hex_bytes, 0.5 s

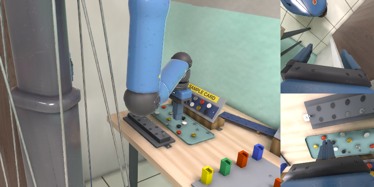R 157 540 1014, 1 100 0, -53 1 85, 3. L -360 480 1268, 0 100 0, -90 0 44, 94. Base. Camera 617, 1 40 92, 100 -2 0

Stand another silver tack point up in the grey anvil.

B519A291D800800800FFF800800800800800800000800800800
